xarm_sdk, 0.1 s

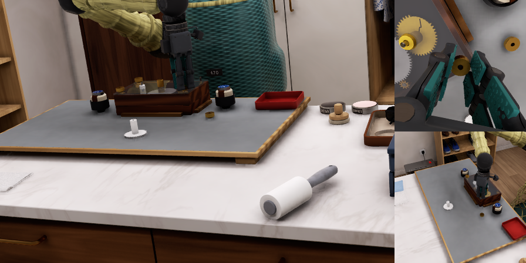R 765 55 125, 1 0 -100, 83 56 0, 22. Camera 2529 616 540, -91 -28 -29, -25 96 -13
arm.set_servo_cartesian([764.8, 54.8, 124.7, 179.8, 0.3, 124.2])
arm.set_gripper_position(169)

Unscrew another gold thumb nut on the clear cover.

arm.set_servo_cartesian([764.3, 55.3, 122.4, 179.8, 0.3, 150.7])
arm.set_gripper_position(95)
